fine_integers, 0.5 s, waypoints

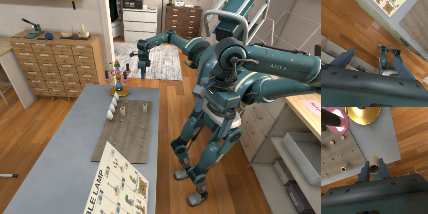R 327 -384 165, 0 1 -100, -56 -83 0, 25. L 370 348 401, 0 0 -100, 0 -100 0, 110. Base. Camera 688 653 763, -34 -71 -62, -92 40 5
32714,-38437,16466,-29991,9166,27,2489,37002,34831,40149,31413,20,6,11000,0,0,0

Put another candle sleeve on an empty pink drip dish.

38517,-50989,25292,-31352,1775,-72,0,36996,34829,40156,31416,20,9,11000,3,9,0
